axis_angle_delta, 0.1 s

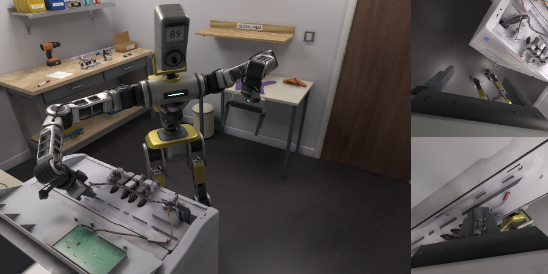R 405 -425 40, -36 40 -85, -90 -38 20, 23. L 503 127 238, 7 -28 -96, -53 -82 20, 110. Base. Camera 1273 -297 726, -80 30 -52, 36 93 -2

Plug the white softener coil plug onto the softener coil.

right position: -0.3 0.9 0.0; rotation: 0.84 -0.18 0.52 8.7; gripper: 1.6
left position: 0.0 0.0 0.0
base: 0.0 0.0 0.0
